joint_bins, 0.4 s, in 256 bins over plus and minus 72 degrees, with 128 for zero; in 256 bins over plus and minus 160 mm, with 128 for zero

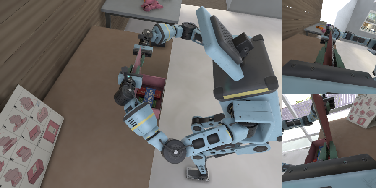R joints 117 41 -81 81 -26 54 -73, 604 -72 976, -1 97 -24, 100 1 -2, 7. L joints 108 33 -53 78 -43 60 -58, 610 55 1060, -2 -99 -11, -100 1 2, 25. Torso joints 301. Base. Camera 477 803 1762, 8 -64 -77, -98 -19 6

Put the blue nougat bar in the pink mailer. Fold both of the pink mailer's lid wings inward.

128 128 128 128 128 128 128 1 128 129 128 128 128 128 128 101 128 128 128 128
